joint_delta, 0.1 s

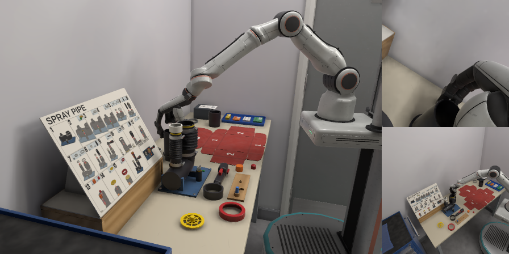R joints -14 44 84 -49 28 55, 801 137 123, 0 0 -100, 97 -25 0, 53, tips 21 30 177, 34 104 178, 9 105 178, -14 57 92, -30 56 82. Torso joints 568. Base. Camera 563 1388 586, 11 -94 -32, -99 -12 1

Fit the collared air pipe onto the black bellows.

R500500500500500500484t504543486i498479495m499478492r500500496l501501496 B500500500
